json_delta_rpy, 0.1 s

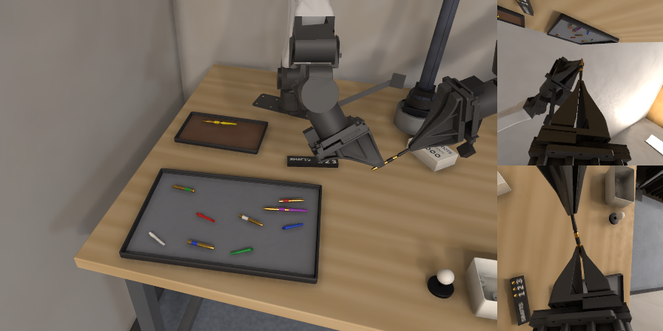R 330 -36 915, 13 62 -78, 81 39 44, 6. L 293 16 940, 61 -74 -28, 77 64 -1, 3. Camera 958 12 1398, -69 -33 -64, -43 90 0

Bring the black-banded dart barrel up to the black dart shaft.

{"right": {"grip": 0.01}, "left": {"position": {"x": 0.1, "y": 0.1, "z": -0.1}, "rotation": {"roll": 6.8, "pitch": -7.7, "yaw": -6.5}, "grip": 0.00}}
